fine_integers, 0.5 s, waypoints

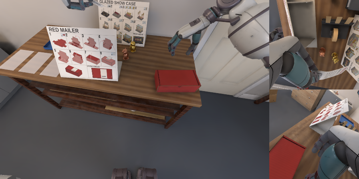R 709 -237 971, -5 0 -100, -2 100 0, 62, tips 21 17 153, 30 100 155, 6 99 155. L 880 253 1138, 33 -88 -34, 39 -20 90, 0, tips 21 -48 153, 25 -65 154, 9 -55 85. Base. Camera 215 2 1345, 54 2 -84, 3 -100 0
70869,-23653,97055,236,-30960,9,6202,2126,1678,15309,3038,9959,15466,595,9881,15476,87952,25253,113750,18130,6218,451,0,2109,-4788,15265,2498,-6548,15437,881,-5501,8467,0,0,0

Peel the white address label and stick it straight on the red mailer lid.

70851,-23652,97016,129,-30868,-21,6199,2041,1726,15314,3049,9990,15465,598,9902,15481,87951,25224,113690,18129,6221,451,20,2114,-4985,15262,2507,-6422,15396,885,-5506,8404,-3663,-8062,14
